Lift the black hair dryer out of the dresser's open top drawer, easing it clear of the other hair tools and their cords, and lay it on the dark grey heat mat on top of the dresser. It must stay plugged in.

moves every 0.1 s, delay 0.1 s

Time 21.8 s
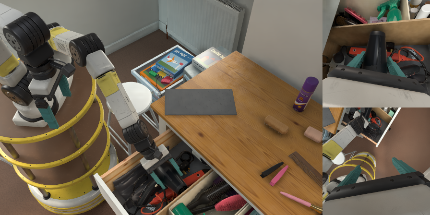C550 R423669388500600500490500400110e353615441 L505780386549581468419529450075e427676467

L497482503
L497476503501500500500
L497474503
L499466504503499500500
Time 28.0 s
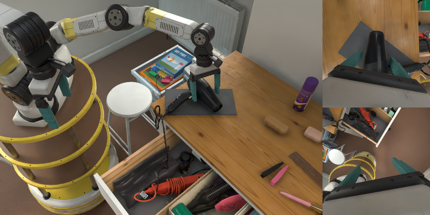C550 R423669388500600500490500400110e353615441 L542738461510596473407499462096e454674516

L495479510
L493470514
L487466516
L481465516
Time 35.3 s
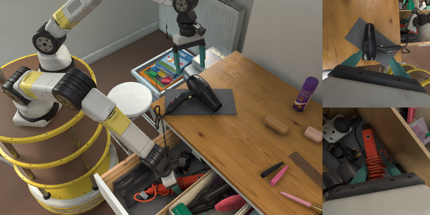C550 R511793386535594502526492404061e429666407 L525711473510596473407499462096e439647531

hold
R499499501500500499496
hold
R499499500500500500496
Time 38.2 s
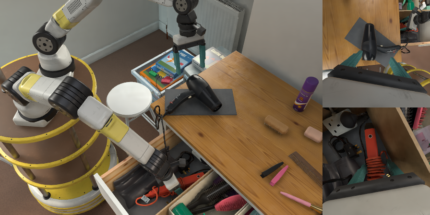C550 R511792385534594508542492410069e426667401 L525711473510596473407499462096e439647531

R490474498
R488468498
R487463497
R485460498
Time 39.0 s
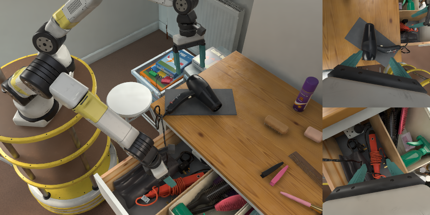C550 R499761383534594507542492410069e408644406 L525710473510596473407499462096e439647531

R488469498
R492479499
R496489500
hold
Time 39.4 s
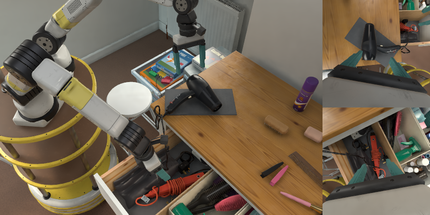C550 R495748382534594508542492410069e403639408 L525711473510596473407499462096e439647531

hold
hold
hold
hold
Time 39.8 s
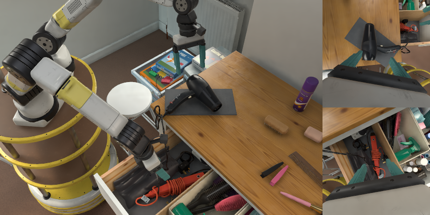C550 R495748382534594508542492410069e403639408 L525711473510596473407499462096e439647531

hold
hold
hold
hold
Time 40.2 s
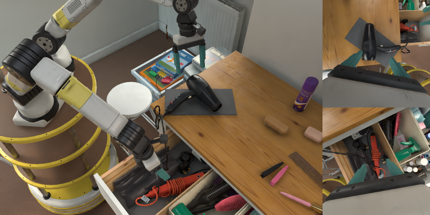C550 R495748382534594508542492410069e403639408 L525711473510596473407499462096e439647531

done
